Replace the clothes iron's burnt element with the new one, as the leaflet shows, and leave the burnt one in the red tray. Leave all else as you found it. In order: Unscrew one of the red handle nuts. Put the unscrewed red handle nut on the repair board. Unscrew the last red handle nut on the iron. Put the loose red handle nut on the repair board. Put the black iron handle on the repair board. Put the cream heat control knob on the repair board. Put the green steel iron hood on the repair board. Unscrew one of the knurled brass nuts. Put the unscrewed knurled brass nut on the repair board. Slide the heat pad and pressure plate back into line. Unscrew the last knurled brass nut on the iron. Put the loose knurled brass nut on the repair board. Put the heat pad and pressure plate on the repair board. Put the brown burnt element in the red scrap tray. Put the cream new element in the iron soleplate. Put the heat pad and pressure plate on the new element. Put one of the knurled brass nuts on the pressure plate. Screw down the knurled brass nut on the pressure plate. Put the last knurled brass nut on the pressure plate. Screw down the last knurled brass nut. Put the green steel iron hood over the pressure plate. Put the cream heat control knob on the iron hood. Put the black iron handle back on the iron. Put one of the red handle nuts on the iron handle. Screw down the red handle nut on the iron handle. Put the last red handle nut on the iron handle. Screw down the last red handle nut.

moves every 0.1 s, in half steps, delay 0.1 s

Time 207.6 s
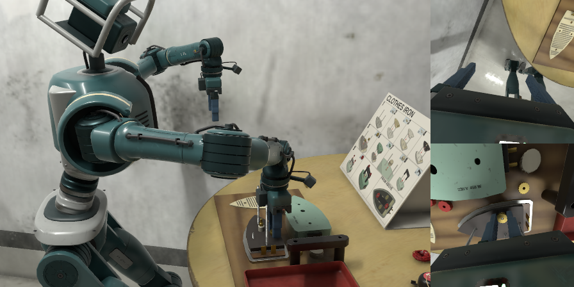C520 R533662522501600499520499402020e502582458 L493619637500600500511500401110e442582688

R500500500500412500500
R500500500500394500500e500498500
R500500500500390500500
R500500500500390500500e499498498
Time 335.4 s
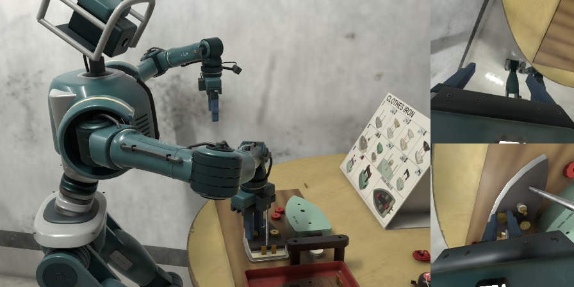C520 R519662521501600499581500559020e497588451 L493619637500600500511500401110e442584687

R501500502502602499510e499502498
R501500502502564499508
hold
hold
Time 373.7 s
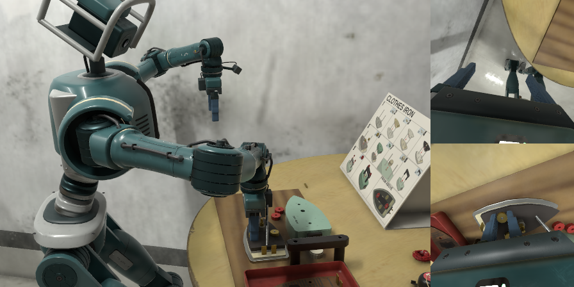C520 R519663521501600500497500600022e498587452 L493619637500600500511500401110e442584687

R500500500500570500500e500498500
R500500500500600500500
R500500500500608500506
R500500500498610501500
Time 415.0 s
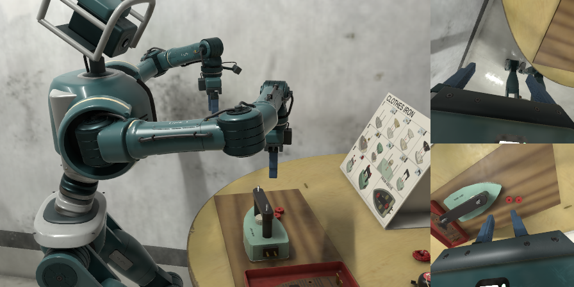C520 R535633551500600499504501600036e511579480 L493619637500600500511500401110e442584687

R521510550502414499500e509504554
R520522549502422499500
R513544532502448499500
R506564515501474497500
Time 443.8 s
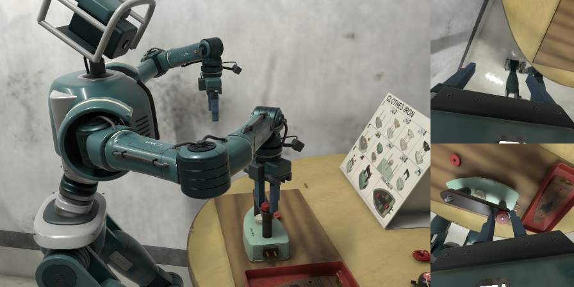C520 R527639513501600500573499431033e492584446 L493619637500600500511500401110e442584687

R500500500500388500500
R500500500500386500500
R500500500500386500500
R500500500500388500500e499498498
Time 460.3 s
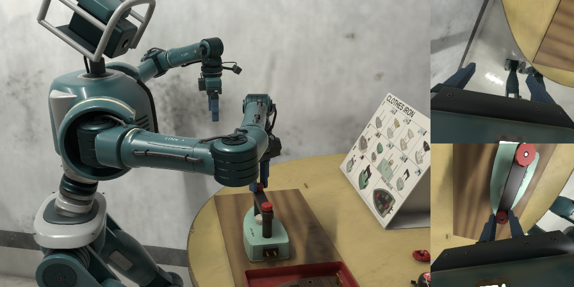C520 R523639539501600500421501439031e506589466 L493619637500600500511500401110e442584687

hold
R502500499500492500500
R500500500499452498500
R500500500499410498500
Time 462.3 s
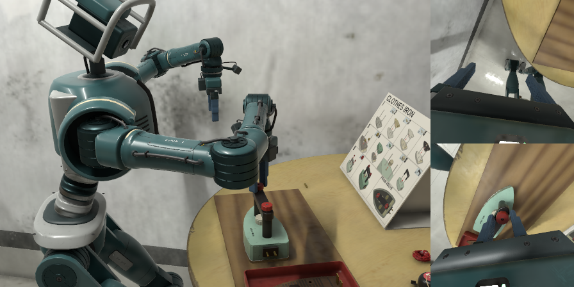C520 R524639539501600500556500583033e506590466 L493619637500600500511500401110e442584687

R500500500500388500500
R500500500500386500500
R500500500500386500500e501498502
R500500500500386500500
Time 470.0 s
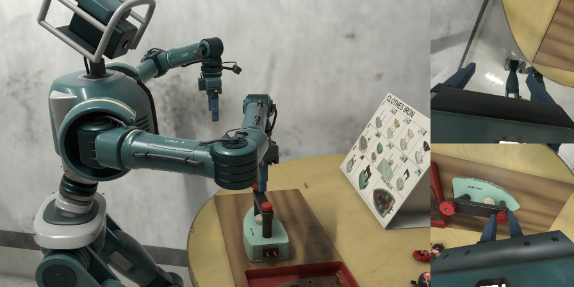C520 R524639539501600500459501591024e506590466 L493619637500600500511500401110e442584687

R500500500500612500500
R500500500500612500500
R500500500500614500500
R500500500500614500500
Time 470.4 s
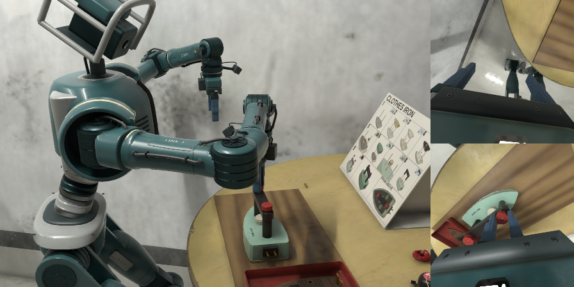C520 R524639539501600500542500591024e506590466 L493619637500600500511500401110e443585687

R500500500500614500500e501494497
R500500500500614500500
R500500500500614500500
R500500500500612500500
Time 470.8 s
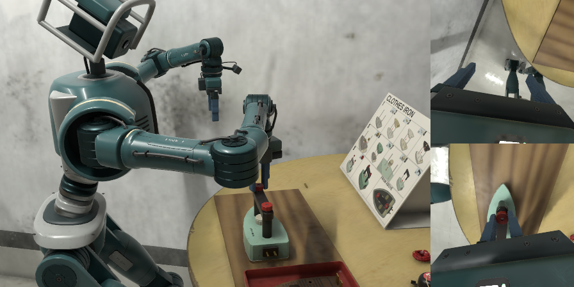C520 R524639539501600500596499527024e506589466 L493619637500600500511500401110e443584687

R500500500500612500500
R500500500500614500500e501496497
R500500500500614500500
R500500500500614500500
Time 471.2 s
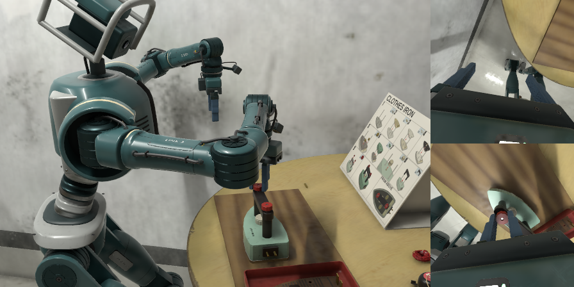C520 R524639539501600500584499445024e506590466 L493619637500600500511500401110e443584687

R500500500500614500500
R500500500500614500500e501496497
R500500500500612500500
R500500500500612500500
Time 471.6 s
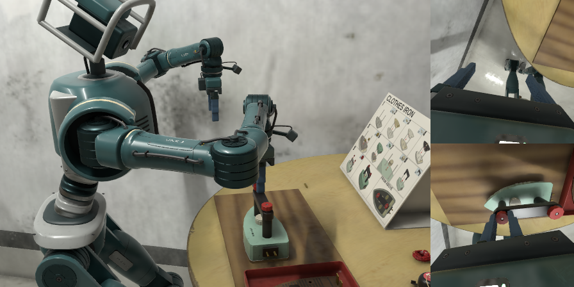C520 R524639539501600500513500401024e506589466 L493619637500600500511500401110e443584687

R500500500500614500500
R500500500500614500500e501498497
R500500500500606500500
R500500500500566500500
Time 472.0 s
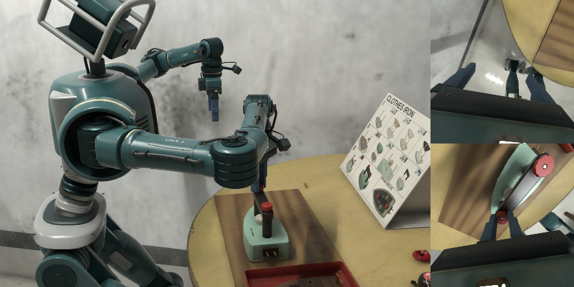C520 R524639539501600500434500425024e506589466 L493619637500600500511500401110e442584687

R500500500500524500500
hold
hold
R500500500500500500510
R500500500500500500509
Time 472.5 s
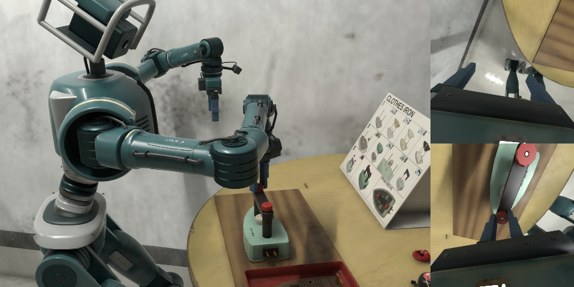C520 R524639539501600500421500439024e506589466 L493619637500600500511500401110e442584687

hold
hold
R500500500500492500500
R500500500500452500500
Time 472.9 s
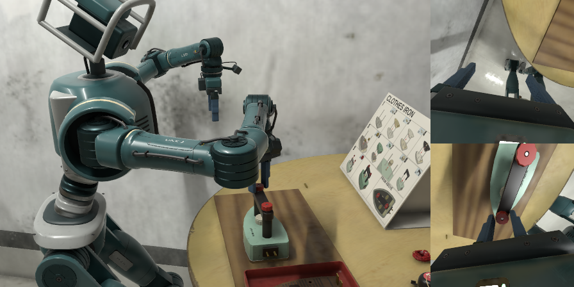C520 R524639539501600500421500439033e506589466 L493619637500600500511500401110e442584687

R500500500500410500500e501498497
R500500500500390500500
R500500500500386500500
R500500500500386500500e502498499
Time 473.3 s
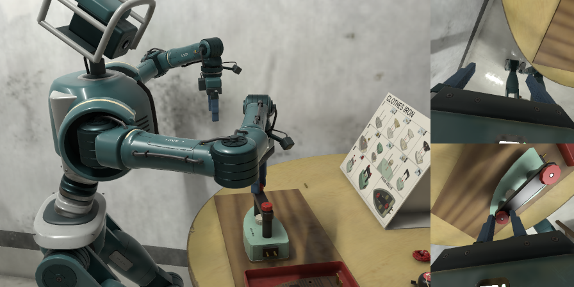C520 R524639539501600500466500406033e506589466 L493619637500600500511500401110e443584687

R500500500500386500500
R500500500500386500500
R500500500500388500500
R500500500500388500500e502496499
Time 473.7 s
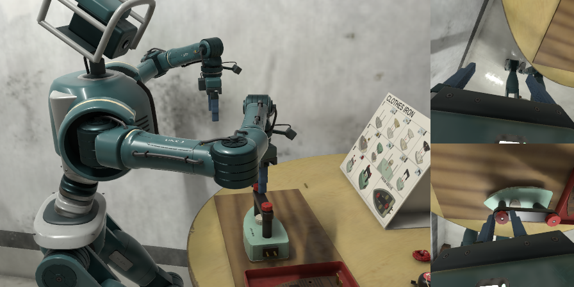C520 R524639539501600500549499413033e506590466 L493619637500600500511500401110e442584687

R500500500500386500500
R500500500500386500500
R500500500500386500500
R500500500500386500500e501498502
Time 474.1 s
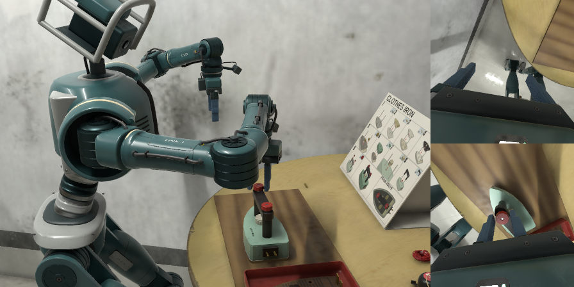C520 R524639539501600500598499480033e506590466 L493619637500600500511500401110e442585687

R500500500500388500500
R500500500500388500500
R500500500502386499500e500496500
R500500500502386499500
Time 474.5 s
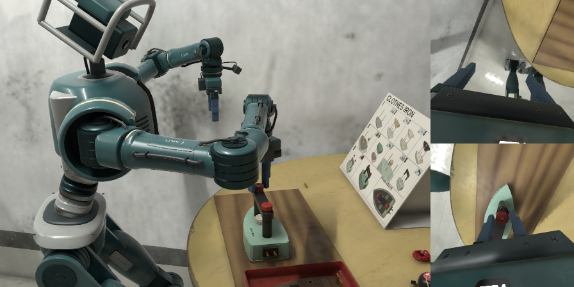C520 R524639539500600500579500561033e506590466 L493619637500600500511500401110e442585687

R500500500499386498500
R500500500499386498500
R500500500500388500500
R499500498500388500500e500496500
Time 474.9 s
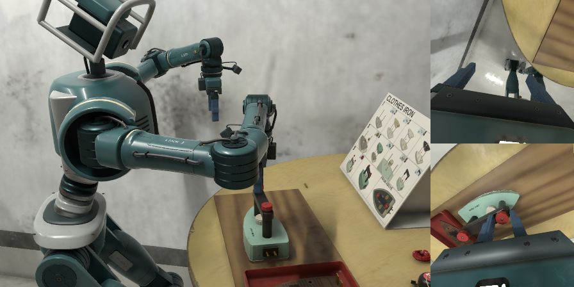C520 R524639539501600500506500600033e506590466 L493619637500600500511500401110e442584687

R500500500500386500500
R500500500500386500500
R500500500500394500467
R500500500500434500500
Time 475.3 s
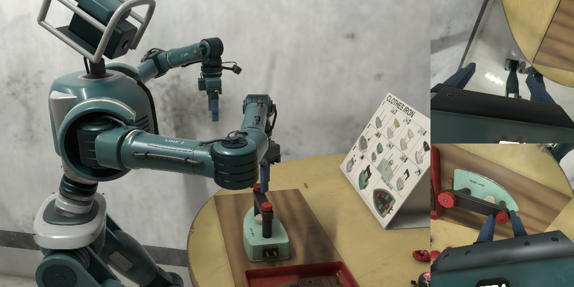C520 R524639539501600500428501569033e506590466 L493619637500600500511500401110e442585687

hold
hold
R500500500500508500500
R500500500500548500500e500496500
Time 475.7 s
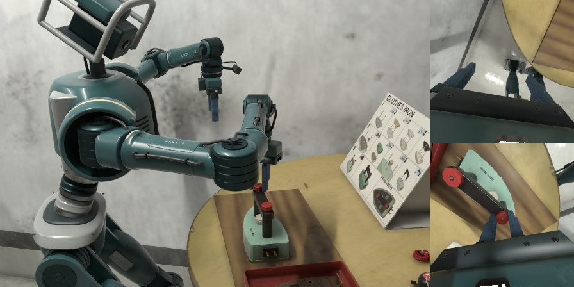C520 R524639539501600500411501546026e506591466 L493619637500600500511500401110e443584687

R500500500500590500500
R500500500500610500500e501494502
R500500500500614500500
R500500500500614500500
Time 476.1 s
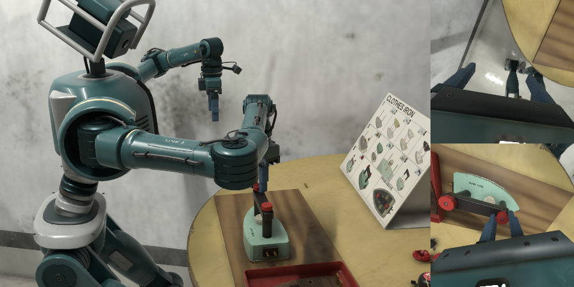C520 R524639539501600500449501586026e506590466 L493619637500600500511500401110e442584687

R500500500500614500500
R500500500500612500500e501494497
R500500500500612500500
R500500500500614500500
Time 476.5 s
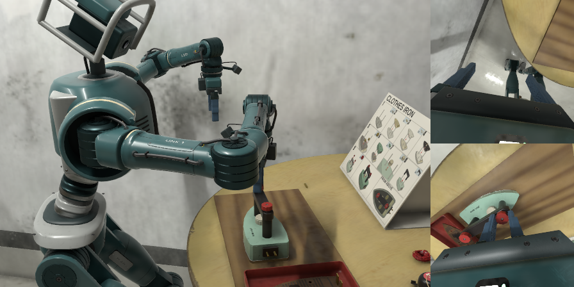C520 R524639539501600500532500595026e506590466 L493619637500600500511500401110e442584687

R500500500500614500500
R500500500500614500500
R500500500500614500500e501496497
R500500500500614500500
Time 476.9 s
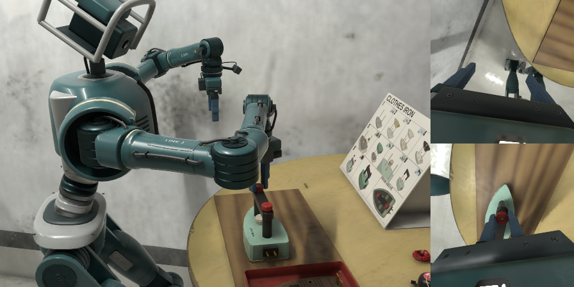C520 R524639539501600500593499537026e506590466 L493619637500600500511500401110e442584687

R500500500500612500500
R500500500500614500500
R500500500500614500500
R500500500500614500500e501494497
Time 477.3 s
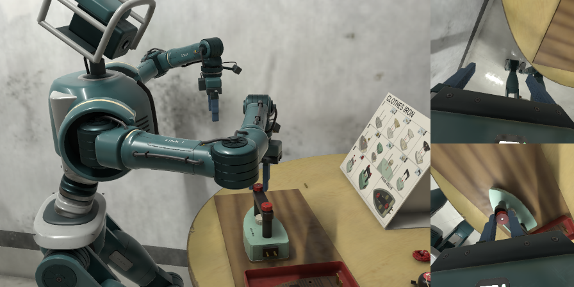C520 R524639539501600500589499454026e506590466 L493619637500600500511500401110e443585687

R500500500500612500500
R500500500500612500500
R500500500500614500500
R500500500500614500500
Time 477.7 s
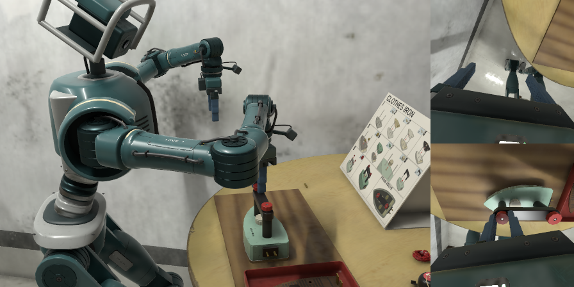C520 R524639539501600500524500403026e506589466 L493619637500600500511500401110e443584687

R500500500500614500500e501496497
R500500500500614500500
R500500500500606500500
R500500500500566500500
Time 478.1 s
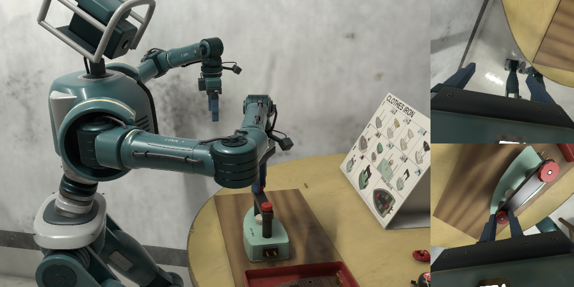C520 R524639539501600500442500419026e506589466 L493619637500600500511500401110e442585687

hold
R500500500500504500500
hold
hold
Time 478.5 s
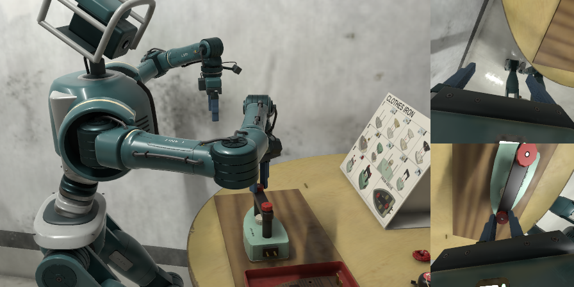C520 R524639539501600500421501439026e506590466 L493619637500600500511500401110e442584687

R500500500500500500510
R500500500500500500507
hold
hold
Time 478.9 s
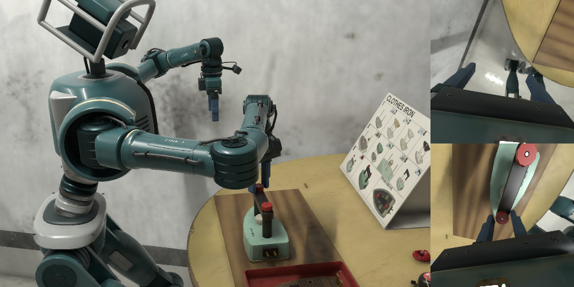C520 R524639539501600500421501439035e506590466 L493619637500600500511500401110e442584687

R500500500500492500500
R500500500500452500500e502496499
R500500500500410500500
R500500500500390500500
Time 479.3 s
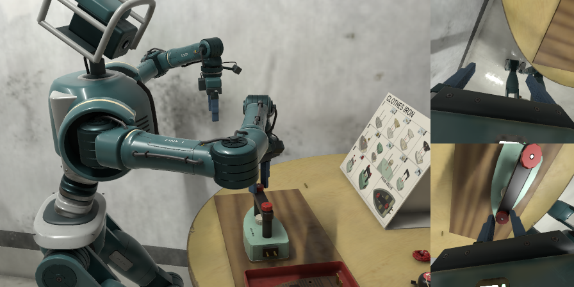C520 R524639539501600500431500428033e506589466 L493619637500600500511500401110e443584687

R500500500500386500500e502498499
R500500500500386500500
R500500500500388500500
R500502500500388500500
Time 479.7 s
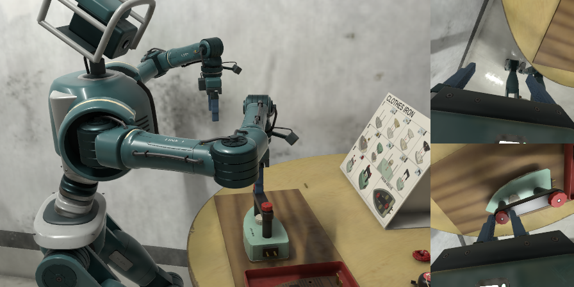C520 R524639539501600500508500400033e506589466 L493619637500600500511500401110e443584687

R500500500500386500500e502496499
R500500500500386500500
R500500500500386500500
R500500500500386500500
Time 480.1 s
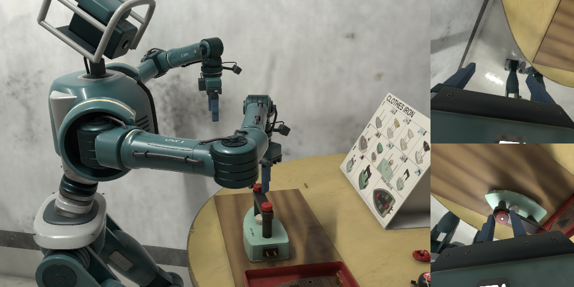C520 R524639539501600500581499441033e506589466 L493619637500600500511500401110e442585687

R500500500500388500500e501498502
R500500500499388498500
R500500500499386498500
R500500500500386500500e501496502
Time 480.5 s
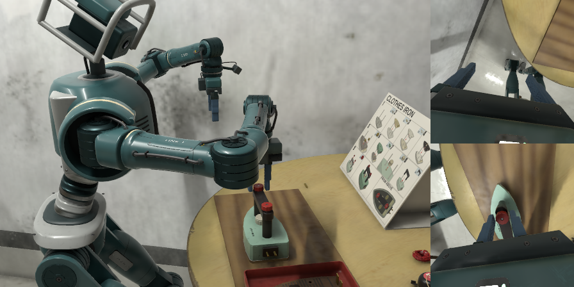C520 R524639539501600500597499522033e506590466 L493619637500600500511500401110e442585687

R500500500500386500500
R500500500500388500500
R500500500500388500500
R500500500500386500500
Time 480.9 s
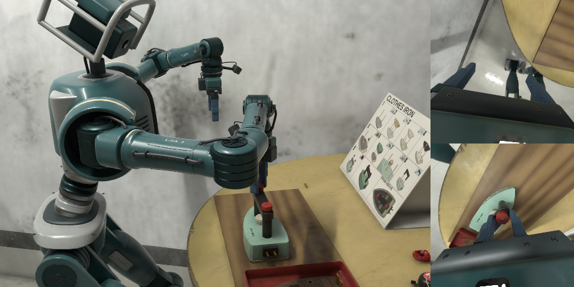C520 R524639539501600500547500588033e506590466 L493619637500600500511500401110e443584687

R500500500500386500500e501494497
R500500500500386500500
R500500500500388500500
R500500500500388500500
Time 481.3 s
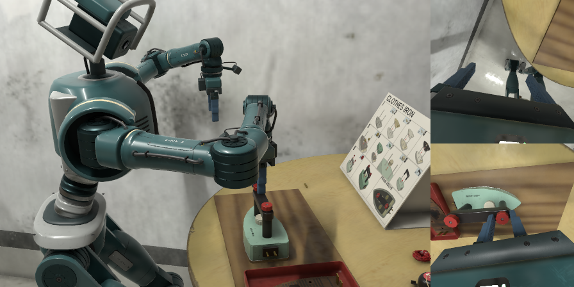C520 R524639539501600500464501593033e506590466 L493619637500600500511500401110e443585687

R500500500500394500467
R500500500500434500500
R500500500500476500500
hold
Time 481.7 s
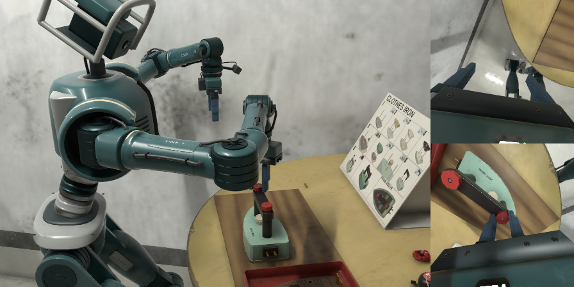C520 R524639539501600500412501547025e506591466 L493619637500600500511500401110e443585687

R500500500500508500500
R500500500500548500500e501490497
R500500500500592500500
R500500500500610500500
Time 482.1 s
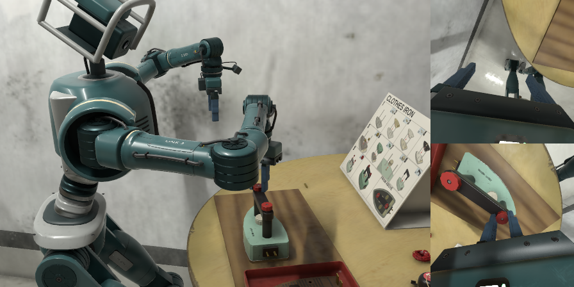C520 R524639539501600500419501559024e506590466 L493619637500600500511500401110e443585687

R500500500500612500500
R500500500500614500500
R500500500500614500500e500500500
R500500500500614500500
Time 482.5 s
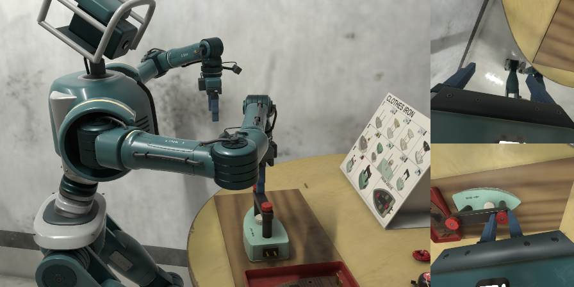C520 R524639539501600500490500599024e506590466 L493619637500600500511500401110e443585687

R500500500500614500500e501494497
R500500500500614500500
R500500500500612500500
R500500500500612500500
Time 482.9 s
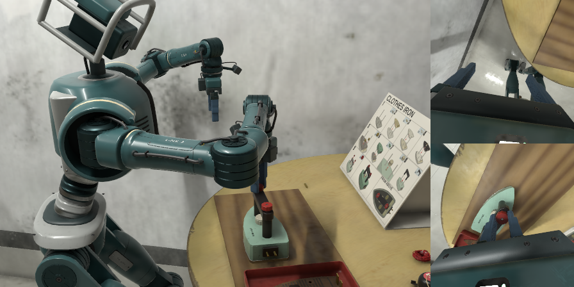C520 R524639539501600500569500572024e506590466 L493619637500600500511500401110e443585687

R500500500500614500500
R500500500500614500500e501494497
R500500500500612500500
R500500500500614500500
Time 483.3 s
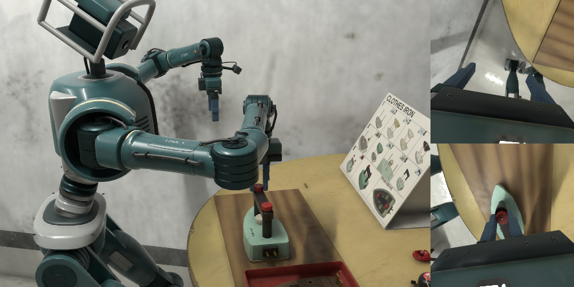C520 R524639539501600500600499496024e506590466 L493619637500600500511500401110e443585687

R500500500500614500500
R500500500500614500500
R500500500500614500500e501494497
R500500500500614500500
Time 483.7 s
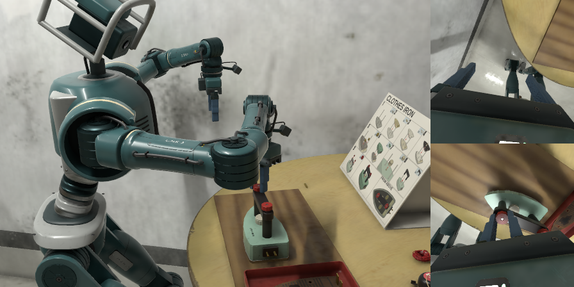C520 R524639539501600500562499421024e506590466 L493619637500600500511500401110e443585687

R500500500500614500500
R500500500500614500500
R500500500500614500500
R500500500500612500500e501496497
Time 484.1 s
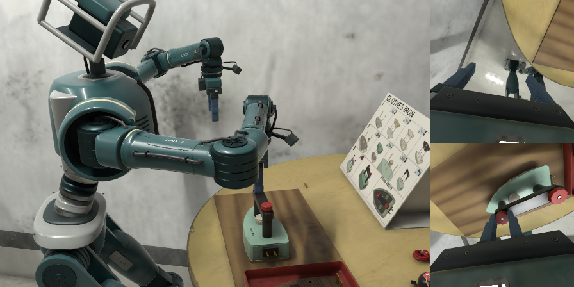C520 R524639539501600500481500402024e506590466 L493619637500600500511500401110e442584687

R500500500500606500500
R500500500500566500500
R500500500500524500500
hold
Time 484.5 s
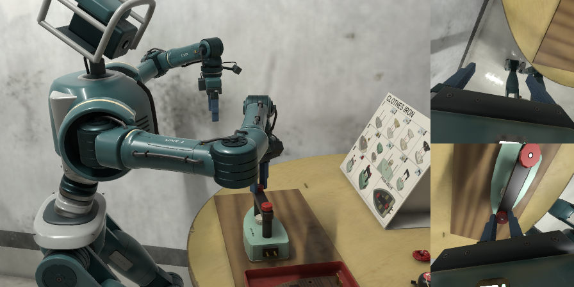C520 R524639539501600500422501437024e506589466 L493619637500600500511500401110e442584687

hold
R500500500500500500512
hold
hold
